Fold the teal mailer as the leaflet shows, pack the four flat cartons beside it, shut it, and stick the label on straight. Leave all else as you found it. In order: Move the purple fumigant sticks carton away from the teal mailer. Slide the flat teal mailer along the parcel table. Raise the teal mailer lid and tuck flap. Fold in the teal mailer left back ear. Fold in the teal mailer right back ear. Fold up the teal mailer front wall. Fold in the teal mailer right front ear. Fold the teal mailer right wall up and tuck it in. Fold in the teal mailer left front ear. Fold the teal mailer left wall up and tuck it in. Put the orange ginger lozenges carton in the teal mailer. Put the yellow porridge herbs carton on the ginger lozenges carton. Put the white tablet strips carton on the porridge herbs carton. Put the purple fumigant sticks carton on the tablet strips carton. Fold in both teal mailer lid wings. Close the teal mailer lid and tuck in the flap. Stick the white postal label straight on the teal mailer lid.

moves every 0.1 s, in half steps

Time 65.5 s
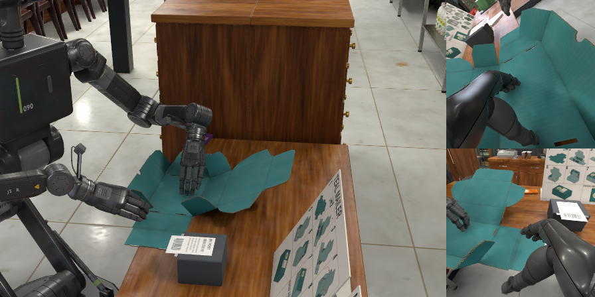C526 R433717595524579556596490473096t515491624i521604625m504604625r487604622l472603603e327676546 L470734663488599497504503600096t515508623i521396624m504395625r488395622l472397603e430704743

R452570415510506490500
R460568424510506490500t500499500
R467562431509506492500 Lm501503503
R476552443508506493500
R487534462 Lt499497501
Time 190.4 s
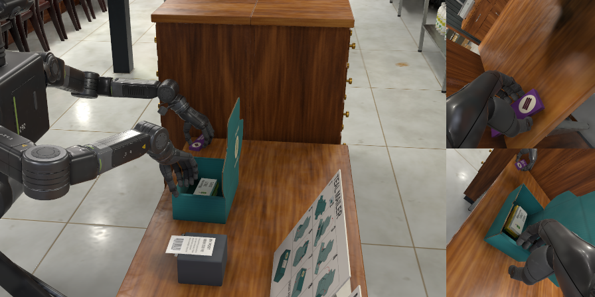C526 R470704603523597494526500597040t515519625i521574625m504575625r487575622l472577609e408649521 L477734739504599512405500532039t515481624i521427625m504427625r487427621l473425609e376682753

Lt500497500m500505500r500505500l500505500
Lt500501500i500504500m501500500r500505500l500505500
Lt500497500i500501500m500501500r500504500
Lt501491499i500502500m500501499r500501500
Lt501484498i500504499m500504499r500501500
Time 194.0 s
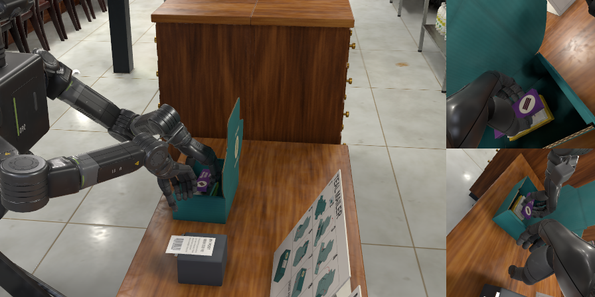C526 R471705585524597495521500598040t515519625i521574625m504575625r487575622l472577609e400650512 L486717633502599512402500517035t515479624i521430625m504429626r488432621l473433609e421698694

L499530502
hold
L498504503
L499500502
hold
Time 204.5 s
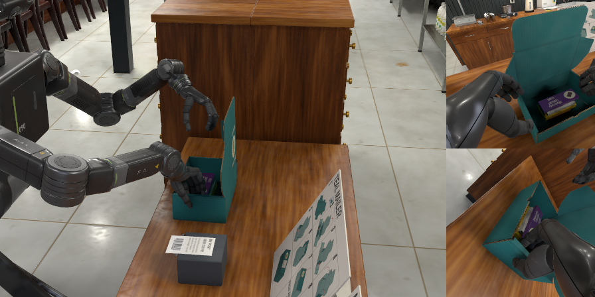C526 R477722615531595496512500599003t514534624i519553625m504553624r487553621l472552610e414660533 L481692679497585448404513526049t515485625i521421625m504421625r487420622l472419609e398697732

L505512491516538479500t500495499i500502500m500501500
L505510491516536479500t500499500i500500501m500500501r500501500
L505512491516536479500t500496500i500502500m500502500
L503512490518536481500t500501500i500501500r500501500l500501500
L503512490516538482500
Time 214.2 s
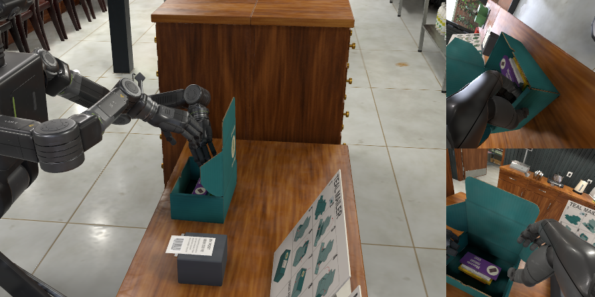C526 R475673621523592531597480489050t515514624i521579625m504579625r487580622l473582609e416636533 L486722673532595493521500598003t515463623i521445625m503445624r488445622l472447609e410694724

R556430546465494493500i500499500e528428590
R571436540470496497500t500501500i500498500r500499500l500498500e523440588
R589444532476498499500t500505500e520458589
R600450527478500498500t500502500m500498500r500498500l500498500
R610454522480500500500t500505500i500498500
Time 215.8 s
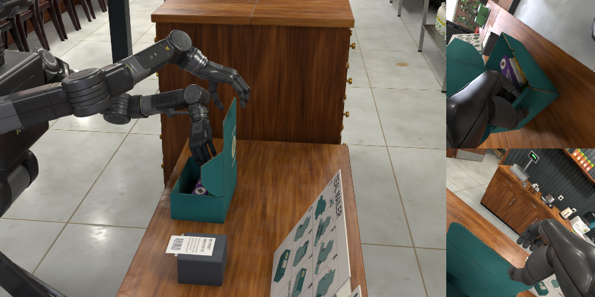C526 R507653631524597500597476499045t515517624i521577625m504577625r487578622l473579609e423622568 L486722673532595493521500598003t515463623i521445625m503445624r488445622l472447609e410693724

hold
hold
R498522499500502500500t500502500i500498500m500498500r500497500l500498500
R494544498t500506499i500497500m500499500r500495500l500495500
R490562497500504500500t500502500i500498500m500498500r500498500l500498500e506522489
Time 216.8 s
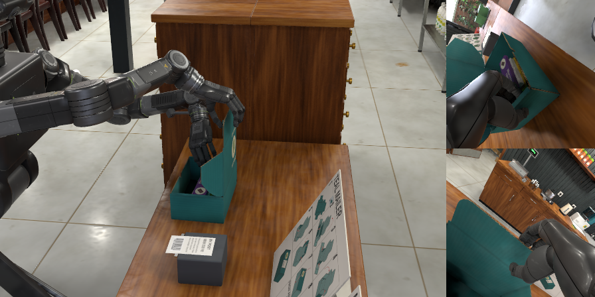C526 R504667631524597499597476497030t515524624i521570625m504569625r487569622l473571609e424628566 L486722673532595493521500598003t515463623i521445625m503445624r488445622l472447609e410694724

Rt500503500i500496500m500495500r500494500l500495500
Rt500504500i500496500m500495500r500494500l500495500
Ri500496500m499495500r500494500l500495500
Rt500504500i500496500m499495500r500494500l500495500
Rt500504500i500496500m500495500r500494500l500495500
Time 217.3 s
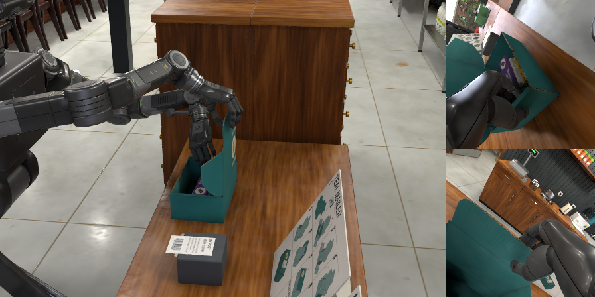C526 R504667631524597499597476497018t515529624i521563625m504561625r487558622l473562609e424628566 L486722673532595493521500598003t515463623i521445625m503445624r488445622l472447609e410694724

Rt500504500i500496500m500495500r500494500l500495500
Rt500504500i500496500m500495500r500494500l500495500
Rt500504500i500495500m500495500l500495500
R500500497500500497500t499504500i500495500m500495500l500495500
R500500497499500492500t499505500i500495500m500495500
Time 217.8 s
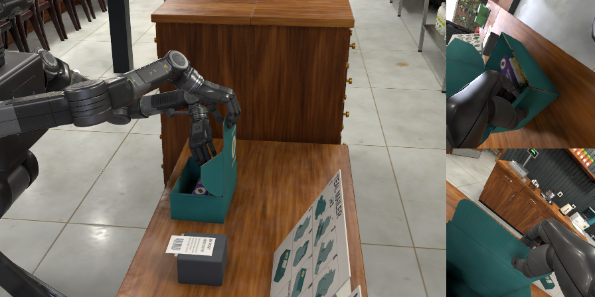C526 R504667631525597499597475497004t515535624i521556625m504553625r487552622l473555609e424628566 L486722673532595493521500598003t515463623i521445625m503445624r488445622l472447609e410694724

R501502496499500479500t500505500i500495500r500499500
R500502497499500466500t500505500i500495500
R500504497499500459500t501509497i500496498m500497498r500496500l500496500
R498504499499500456500t502522490i499489494m501494496
R500506497499500456500t504534482i499483491m501491495e501516488
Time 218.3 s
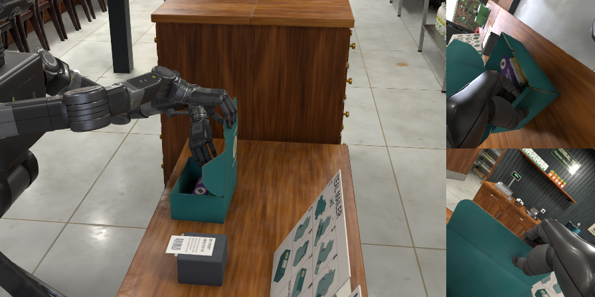C526 R505667631551586498586449497000t515537624i520552624m504550625r487549623l472552610e424630561 L486722673532595493521500598003t515463623i521445625m503445624r488445622l472447609e410694724

R501506498499500456500t504535481r501495497l501497499
R500506497500500454500t504534482r502494497
R500506497500500454500l502496498
R498508496501500453500e505532504
R498508496501502453500e506536512
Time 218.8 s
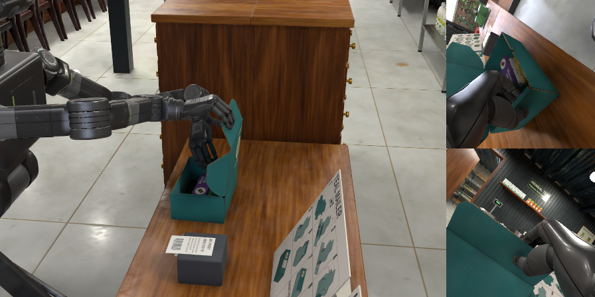C526 R505669631577564497564423500000t515538624i519552624m504550625r488548622l473552609e425635560 L486722673532595493521500598003t515463623i521445625m503445624r488445622l472447609e410693724

R491514498502502451500e505540514
R486520499502502451500e506550522
R479530501502500451500e505558526
R476542502503502454500e502576524
R479558501503502457500e496596525
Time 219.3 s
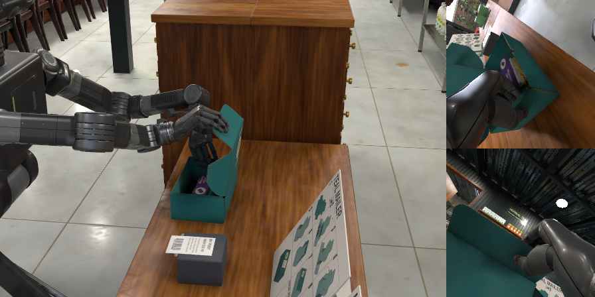C526 R501672631594535497535406500000t514539623i519552624m504550625r488549622l473552609e426646564 L486722673532595493521500598003t515463623i521445625m503445624r488445622l472447609e410693724

R482566501502502461500t503525489i501488495m501493497r501495497l501497499e492602524
R487550500502500478500t501508498i500496499m500497499r500498499l500499500e491576511
R488526499502500497500t500499500i499501500m500499500r500499500l499502501e494542495
R490504500503500510500t500499500i498502500m500501500r500501500l499504501e495516484
R490500500501500511500t500499499i499503500m500502499r500501500l500504500e497508485
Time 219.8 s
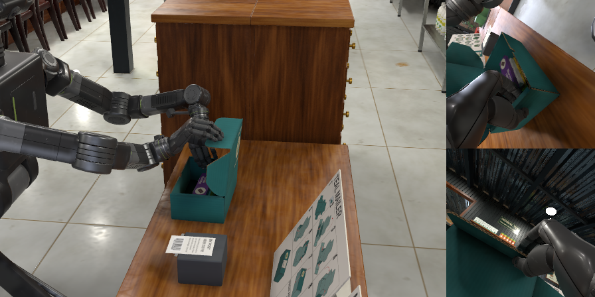C526 R497679632598521497521402500002t514537624i519553624m504553626r487552623l473553610e424660565 L486722673532595493521500598003t515463623i521444625m503445624r488445622l472447609e410693724

R490498500501500511500t500498499i500503500m500502499r500502499l500504500
R491498498501500511500t501495500i500506500m500506500r500506499l501505500
R493496499500500513500t501489500i501514500m500510499r500513498l500511500
R487494500500502513500t501496501i501509501m500509500r500512499l500508500
R465486503501502518500t500494501i502512500m501512499r501513498l499511500
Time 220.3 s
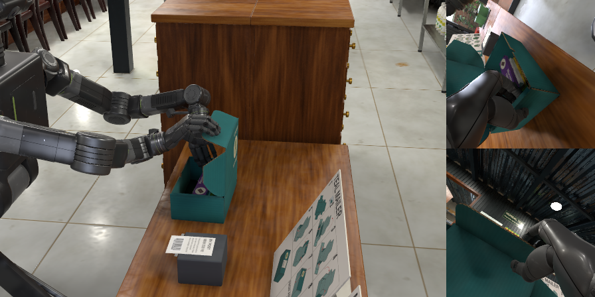C526 R494677632595530497530405499022t515529624i520566625m504565625r487566622l473564610e424658562 L486722673532595493521500598003t515463623i521445625m503445624r488445622l472447609e410693724

R438476508502500524500i502504500m501509499r501507499l500504500
R420466511501500528500t500491500i501507500m501512499r501507500l500509500e502472484
R419464513500500526500t500487500i500510501m500510501r500509501l501510500e503470492
R443476509499500517500i500510500r500509501l500514499
R475490503i500507500l499509499
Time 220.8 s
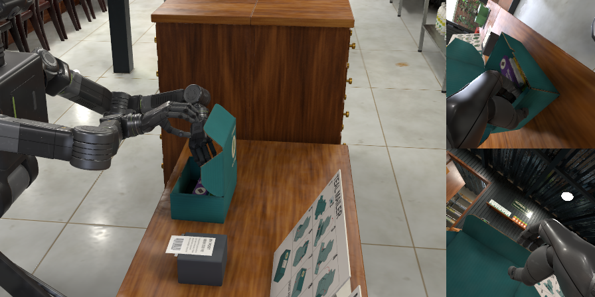C526 R478672635589546497546411499048t515516625i521579625m504579625r488579622l473579609e425653559 L486722673532595493521500598003t515463623i521444625m503445624r488445622l472447609e410693724

Ri500501500
hold
hold
R497506462511494511500i500499500m500499500r500499500l500499500 L499518502t502482493i499509496m501505498r500502499l500501500
R489514426522488520500t500501500m499500500e476504400 L499514502t500501500i500501500m500501500r500501500l500501500
R487518396529484528500i500499500m500499500e460500365 L500512500i500499500m500499500r500499500l500499500
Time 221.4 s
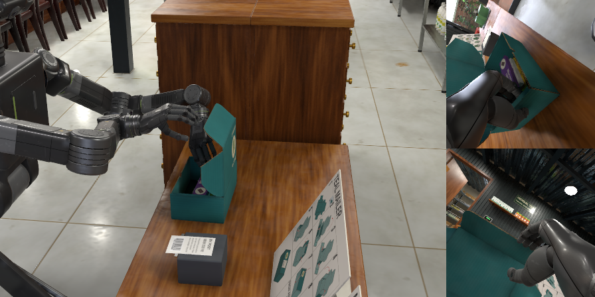C526 R477673630586552503552415495050t515514624i521579626m504579625r488580622l472581609e423654551 L486722673532595493521501598004t514463623i521444625m504444625r488444622l471446609e410693724

R485520395532482527500r500499500l500499500e447496363 L500508500t500502500i500499500m500498500r500498500l500498500
R484518399530482526500t500505500i500497500m500498500 L499500502t500501500i500498500m500498500r500497500
R482518400530482526500t500502500i500498500r500498500l500498500 L496490502t500499500i500499500m500499500r500499500
R486518403529482528500t500505500i500497500e412494379 L497480500500498503500t500505500i500494500m500494500r500492500l500493500
R496516411529482528500t500499500i500500499e411486393 L498472499501498508500t501503500i500496500m500497500r500495500
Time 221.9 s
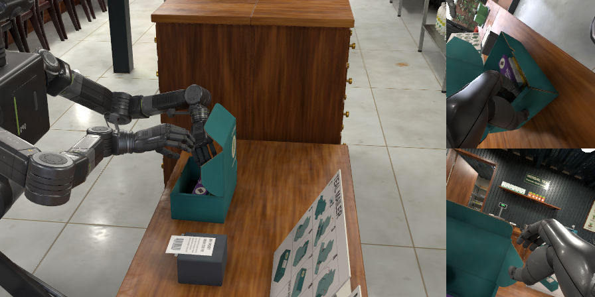C526 R473679607570565529570431485044t515518625i521577626m504577625r488578622l473579609e407654520 L486722673530595494520500598010t514466624i521440625m503441625r488441622l471443610e410693724

R511516427522478527500i500500499e421476416 L502464497503498515500t501508500i500491500m500492500r500491500l501486499
R527514440515472527500i500501500e435470440 L502460497504498521500t501503500i500497500m500497500r500497500l501493500
R543512458507466523500e458462462 L504456501504498524500t500507500i500493500m501492500r500493500l500491500
R553512470504464524500 L501458506504496524500t500502500i500498500m501497500r500498500l500498500
R562510479503462522500 L498460516501488521500t500507500i500493500m500493500r500493500l500493500
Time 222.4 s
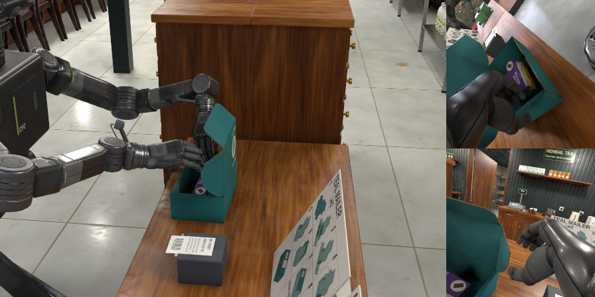C526 R479683595547573550586448495045t515517625i521577625m504577625r488577622l473579609e394646507 L486713674515599497518500598028t515474624i521431625m504432625r488431622l472429609e418687721

R565508485502462524500 L495466526495480519500t500509501i500492500m500491501r500491500l501491500
R565506488501462521500 L491470541491470515500
R567504489501462521500 L489476550486464515500m500495500
R567506486501462521500 L486480557486460512500t500502500l500499500
R561502487501464521500e568448596 L486482557486460512500
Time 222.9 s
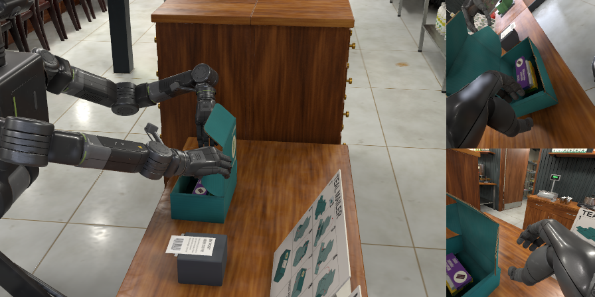C526 R494686592515577561591465522045t515517625i521577625m504577625r488577622l473579609e404627519 L484707682503600492495509599045t515483625i521423625m504423625r488422622l473421609e415686727

R539500489500476513500e548484565 L489480557486460512500
R515500494499490507500e521500529 L494480554485460513500
R498500496e504502505 L500476548483462512500
R496498499500500500500 L508474545479464511500
R496500499 L522472540476466512500
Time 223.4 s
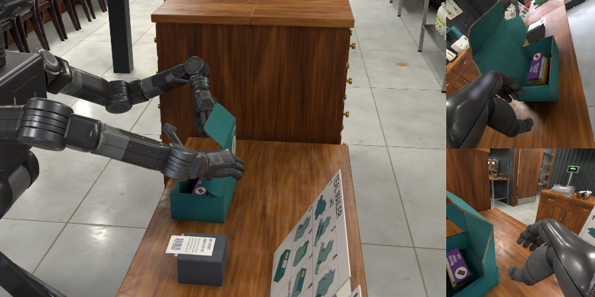C526 R498686591503578562590471532045t515517625i521577625m504577625r488577622l473579609e410625527 L484702694498598478463520591045t515483624i521423625m504423625r488422622l473421609e408687734

L535468537473466512500
L541466532473468512500
L543466526473468512500
L550464514473470512500
L557466499476474514500
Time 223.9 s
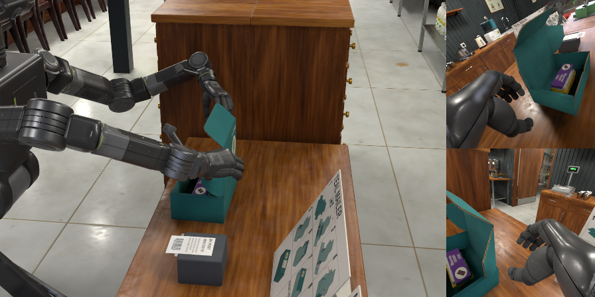C526 R499686591504578562590470532045t515517625i521577625m504577625r488577622l473579609e410625527 L494694701497590456438533572045t515483624i521423625m504423625r488422622l473421609e410685733

L571466477478484518500
L579468457481492521500
L572472450485498519500
L556478457491500515500
L544482463493500512500
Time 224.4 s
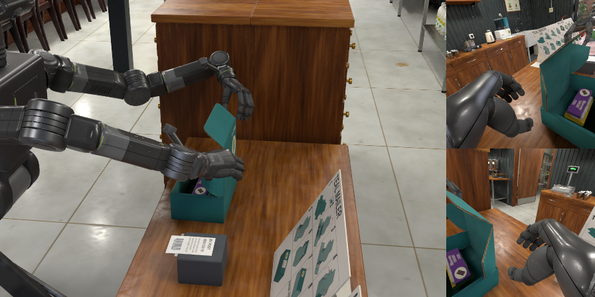C526 R499686591504578562590471532045t515517625i521577625m504577625r488577622l473579609e410625527 L510688693487581443429532562045t515483624i521423625m504423625r488422622l473421609e427672721

L541482466493498509500
L529486472495498506500
hold
L502496494502500501500
hold
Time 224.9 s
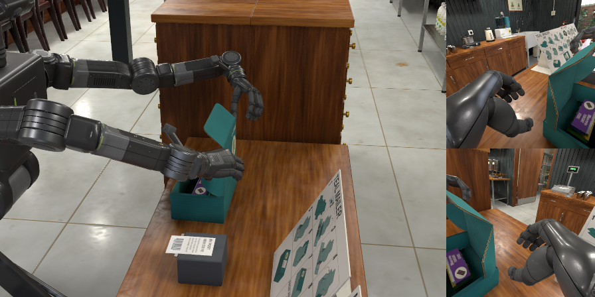C526 R499686591504578562590470532045t515517625i521577625m504577625r488577622l473579609e410625527 L516686688483578440426531561045t515483624i521423625m504423625r488422622l473421609e434660713

hold
hold
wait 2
R496496499
R494496498 L493496499
hold
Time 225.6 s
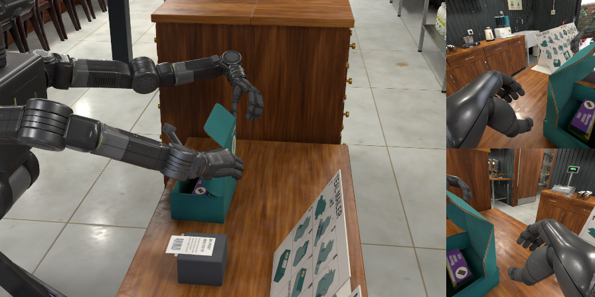C526 R498686591504578562590470532045t515517625i521577625m504577625r488577622l473579609e409625527 L516686688483578440427530561045t515483624i521423625m504423625r488422622l473421609e434660713

hold
hold
R498496503 L496498495
R502496520 L496498476
R507496541 L492498455
R510498556 L490498441
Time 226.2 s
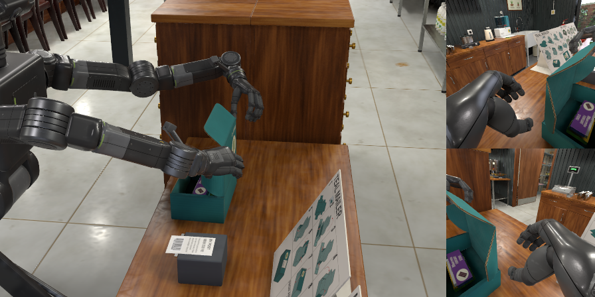C526 R499686594504578562590470532045t515517625i521577625m504577625r488577622l473579609e411625528 L515686684483578440427530561045t515483624i521423625m504423625r488422622l473421609e433664713

R511498557501500498500 L489498443497500500500
R506498551 L486496449
R499498540t500501500 L483498459m500501500r500501500l500501500
R492496529i500499500m500499500 L482496471
R487496523r500499500l500499500 L480498480t500499500m500499500
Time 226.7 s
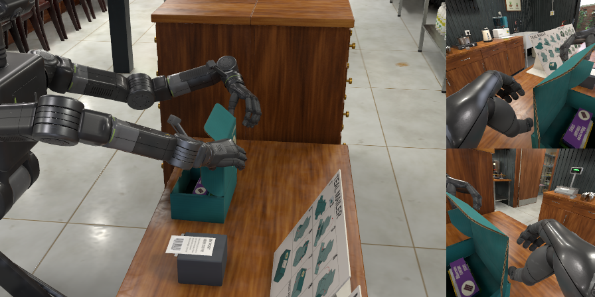C526 R500686605504578563590470532045t515517625i521577625m504577625r488577622l473579609e414625534 L513686674482578440426530561045t515483624i521423625m504423625r488423622l473421609e430674712

R487498517 L478498486i500501500m500501500
R488498516t501501500 L478498486m501500500r500501499
R488500516i500499500m500499500 L481498485t501495500i500503500m500502500
R489498517r500499500 L483498482t501499500i499500500m500499500r500501500l500501500
R491498518 L486498482i500501500m500501500
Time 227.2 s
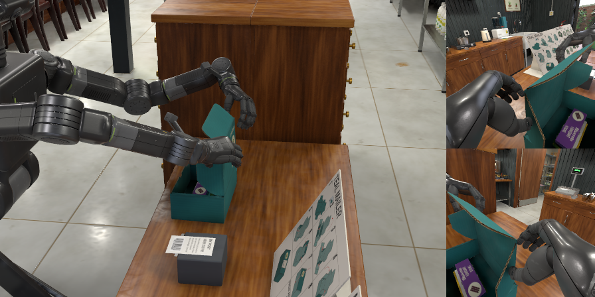C526 R498686609504578563590470532043t514518624i521576625m504576625r488576622l473578609e414625534 L509686671482578440426530561041t514481624i521425625m504424625r488424621l473422609e427679713

R492498519t501501500l500499500 L486498482t502500500m500501500
R497498518t501502500i500499500m500499500 L489498481
R497500518r500499500 L489498481m500501500r500501500l500501500
R498500516t502506500i500497500m500499500 L489500481t502498500
R492504517500500497500t502502500i500499500 L485502483500500497500
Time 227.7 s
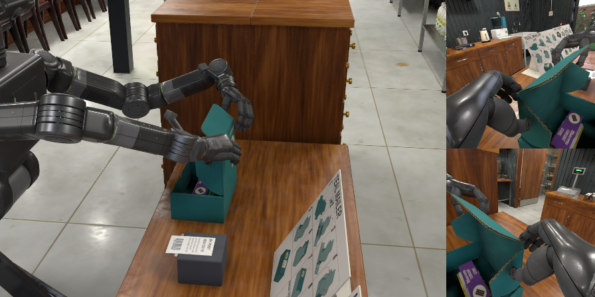C526 R498686613504578563590470532042t514518625i521574625m504575625r488575622l473578609e415625536 L507686667482578440426530561041t514482624i521425625m504425625r488425622l473423609e426682713

R476512514499500492500t502502500 L472510491499500492500t503498500
R459522511498500486500i500501500 L457520500498500486500
R447530510498500480500 L448530505496500482500
R445532508497500478500 L448534505494500478500t503499500
R451538508495500474500t502501500 L452538503495500474500e433556521
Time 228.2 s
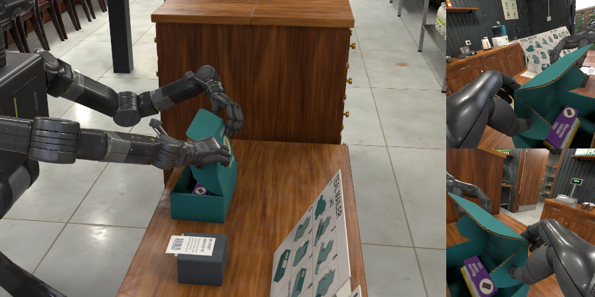C526 R490691616513578561586461533040t514519624i521575625m504574625r488575622l473578609e412636527 L499691667491578438430540560040t515481624i521425625m504425625r488425622l473423609e416693717

R455542506495500471500 L454542504495500471500
R458546505496500469500 L456544504495500468500
R461548505496500466500 L459548504495500468500
R465550506496500466500 L464550505495500468500i499502500
R469548504495500471500 L469548504495500471500t501499500
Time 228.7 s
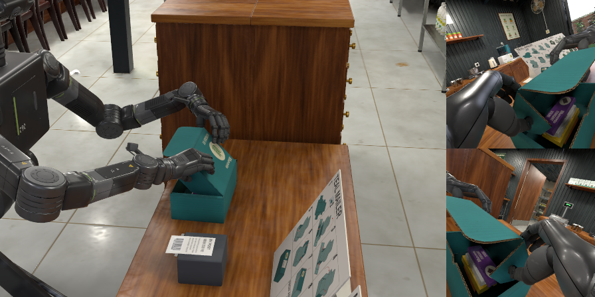C526 R481701618532575558574442535041t515519624i521575625m504574625r488575622l473578609e403664519 L490701668511575435443558558041t516481624i521425625m504425625r488425622l473423609e401705720

R480534502498500480500 L479536501
R490518500t501502500i500498500 Lt500499500
R497504500
L498502499500500500500i500503499
hold
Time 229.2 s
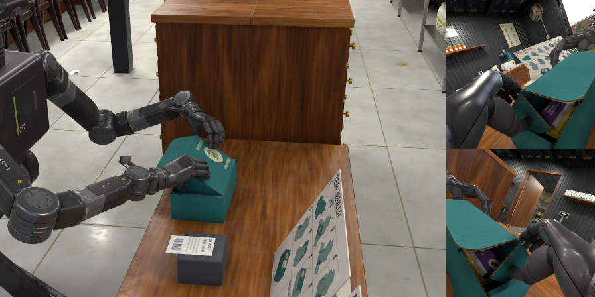C526 R479705618538573557568436536041t515519624i521575626m504574625r488575622l473578609e399674519 L488705669517573434447563557041t515481624i520425626m504425625r488425622l473423609e396708718

hold
R492496474500500503500t501501499i500499499m500501500r500501500 L498498499500500497500t501502500i501500500m500498500r500498500l500498500
R486492449t501500499i500501499m500502500r500502500l500502500 L499498502499500494500t501504500i501499500m500497500r500496500l500496500
R482488432502500504500t501499500 L499498502499500492500t501505500i501497500m500496500r500496500l500496500
R479484438502502504500t500497500i500503500m500503500r500503500l500503500 L497496500
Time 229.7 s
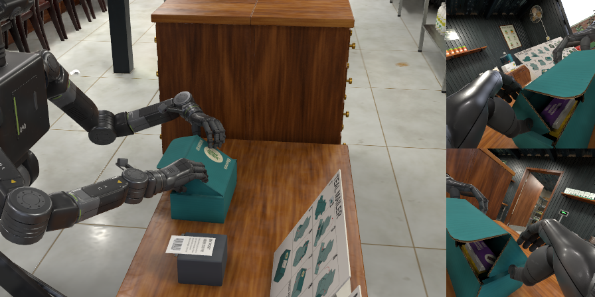C526 R478705612537574557569437536041t516519624i521575625m504576625r488576622l473578609e395672514 L488705669518572433449565556045t515483624i521424625m504423625r488423622l473420609e395709718

R477476454502512504500t499496501i500503501m500503500r500503500 L499496502498500493500t502506500i500495500m500496500r500496500l500496500
R476468472502522504500i500503501l500502500 L498496503498500493500m500498500r500497500l500498500
R475458490502534504500t499495500i500504500m500504500r500504500l500503500e487492487 L498498503499500492500t502507500i499494500m500496500r500496500l500496500
R475452503504540505500t500498500i500502500m500502500r500502500e500494497 L498498503r500497500
R472446514505542504500t500495500i500505500m500505500r500505500l500503501e513500510 L499504502
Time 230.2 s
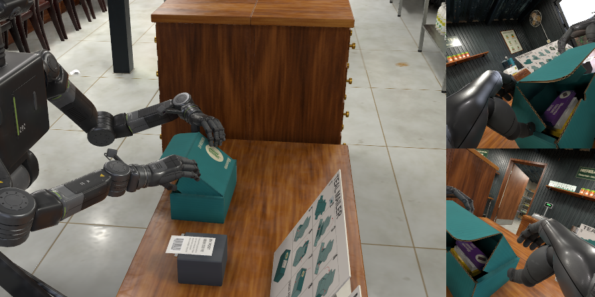C526 R472697604545574551577440520052t515513624i521580625m504581625r488581622l473583609e390669509 L488705670522570433453568556061t516492624i521415625m504418625r488417622l473415609e395710717

R472446514503542502500t500498500i500502500m500502500r500502500l500502500 L499512502t500501500
R472448514503542502500t500494500i500505500m500505500r500506500l500503501 L498516499t499498500
R473450515503542502500t500498500i500502500m500502500r500502500l500502500 L498516499t498497500i500503501
R477450523503544502500t500494500i500506500m500506500r500506500l500504500 L498516499t498495500m500501500r500504500l500504500
R483454535500542503500t500498500i500502500m500502500r500502500e573510579 L498514499500500500500t499491500i500508501m500503500
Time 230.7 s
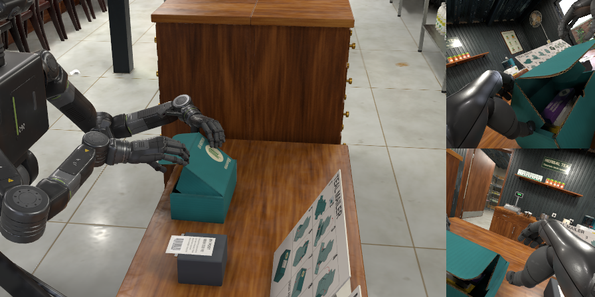C526 R467686607557573537580441494061t515509625i521585625m504585625r488586622l473587610e398671516 L488707670523570432453569555060t517489624i521411625m504416625r488416622l473414609e394710717

R494458554492534504500t500494500i500506500m500506500r500506500l500505499e585496599 Lt499489500i500510500m500504500
R504462574484524505500t500497500i500502500m500502500r500502500e590482618 Lt499492500i500509500
R516466593475518506500t500493500i500506500m500506500r500506500l500506498e589474637 Lt500496500i500508500m500504500r500504500l500503500
R522470608472514506500t500497500i500503500m500502500r500502500l500504499e582466652 L500502497t500499500l500504500
R525472618472514506500t500494500i500506500m500506500r500506500l499506497e569460660 Lt500502500i500505500
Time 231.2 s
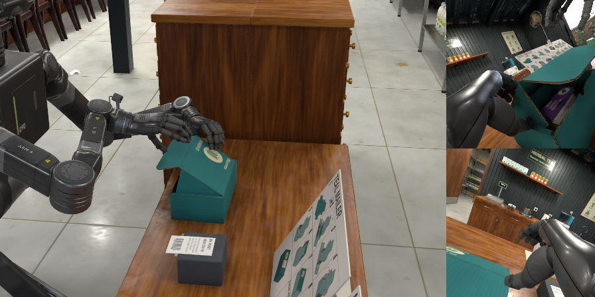C526 R468677624560579513580442482076t515501625i521592626m504592625r488593622l473594607e417668544 L488708670523570432453569555047t515481624i521416626m504420625r488423622l473421609e394710716

R528474620472512506500t500497500i500503500m500503500r500503500l500503499e550458660 Lt500503500i500504500
R530472622472512506500t500494500i500506500m500507500r500506500l499506497e536438659 Lt500504500i499503500m500501500
R526474614474512505500e522418648 Lt500504500
R516482573483508502500e510432599 Lt500504500
R507490531l500501500 Li500502500
